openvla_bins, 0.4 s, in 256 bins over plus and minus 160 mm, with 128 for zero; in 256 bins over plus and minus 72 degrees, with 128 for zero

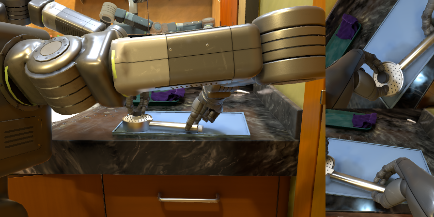R 81 46 896, -43 80 42, 36 -27 89, 19, tips 15 27 124, 24 60 125, 6 62 125, -10 43 56, -22 42 51. L -81 3 940, -5 99 14, -51 10 -86, 35, tips 15 -22 124, 24 -71 125, 6 -72 125, -10 -40 66, -22 -39 59. Base. Camera 322, -4 -96 -27

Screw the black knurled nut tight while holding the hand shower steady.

128 128 128 128 128 128 10 129 128 128 128 128 128 128 127 126 128 128 128 128 128 128 128 128 128 125 50 105 93 128 128 128 128 128 128 128 128 128 128 128 128 128 128 128 128 128 128
